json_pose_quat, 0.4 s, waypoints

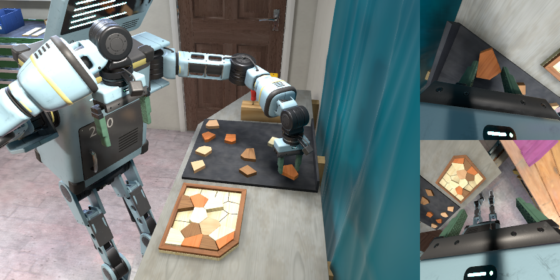R 399 -167 446, 0 0 -100, 0 -100 0, 110. L 561 364 77, 0 0 -100, -63 -77 0, 52. Base. Camera 998 -584 877, -54 64 -55, 78 63 -3
{"right": {"position": [0.399, -0.167, 0.446], "rotation": [0.002, -1.000, 0.001, 0.000], "gripper": 0.110}, "left": {"position": [0.561, 0.364, 0.077], "rotation": [0.001, -0.942, 0.335, -0.001], "gripper": 0.052}, "base": [0.000, 0.000, 0.000]}

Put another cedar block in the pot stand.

{"right": {"position": [0.399, -0.167, 0.447]}, "left": {"position": [0.528, 0.260, 0.077], "rotation": [0.003, -0.998, 0.060, 0.000], "gripper": 0.047}}
